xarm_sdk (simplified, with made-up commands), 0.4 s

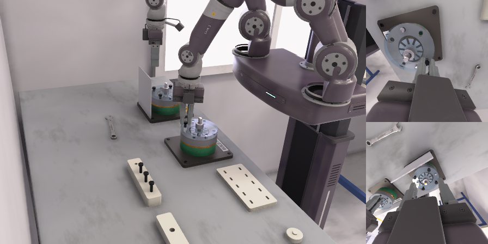R 348 -379 1053, 0 0 -100, -33 -94 0, 56. L 348 -88 950, 1 -1 -100, 92 -38 2, 12. Base. Camera 829 889 1527, -38 -79 -47, -91 41 6
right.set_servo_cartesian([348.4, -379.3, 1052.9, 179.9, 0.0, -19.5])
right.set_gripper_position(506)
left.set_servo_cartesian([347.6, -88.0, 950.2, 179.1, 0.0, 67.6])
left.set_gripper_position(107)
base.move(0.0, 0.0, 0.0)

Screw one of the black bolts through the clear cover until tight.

right.set_servo_cartesian([348.2, -379.3, 1053.0, 179.9, -0.1, -19.5])
left.set_servo_cartesian([346.9, -87.9, 950.4, 179.6, -0.8, 16.6])
left.set_gripper_position(0)
base.move(-0.1, 0.0, 0.0)
